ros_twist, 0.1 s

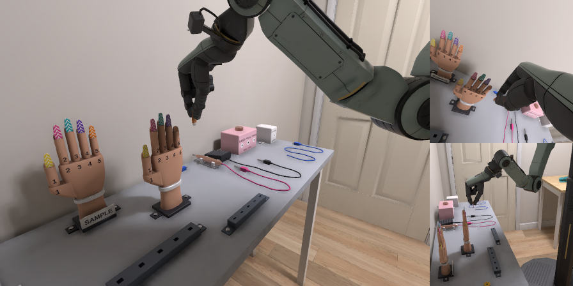R 346 553 259, 13 6 -99, 90 41 14, 0, tips 19 49 149, 22 65 150, 8 54 76, -13 51 68. Base. Camera -157 622 349, 92 -21 -32, -23 -97 -2

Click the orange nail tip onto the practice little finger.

twist: {linear: {x: 0.076, y: 0.106, z: 0.024}, angular: {x: 0.00, y: 0.00, z: 0.00}}
gripper: {position: 0.000}
thumb: {thumb_x: 0.000, thumb_y: 0.000, thumb_z: 0.000}
index: {index_x: 0.000, index_y: 0.000, index_z: 0.000}
middle: {middle_x: 0.000, middle_y: 0.000, middle_z: 0.000}
ring: {ring_x: 0.000, ring_y: 0.000, ring_z: 0.000}
cmd_vel: {linear: {x: 0.000, y: 0.000}, angular: {z: 0.00}}
